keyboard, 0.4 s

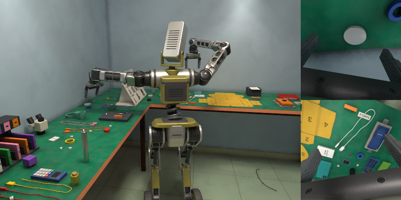R 355 227 1888, 0 100 0, -94 0 -35, 110. L -514 450 1854, -27 95 17, -56 -1 -83, 110. Base. Camera 540, 0 26 97, 100 1 0

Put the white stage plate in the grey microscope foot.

L> a17 f31 s4 i1 q2 j1
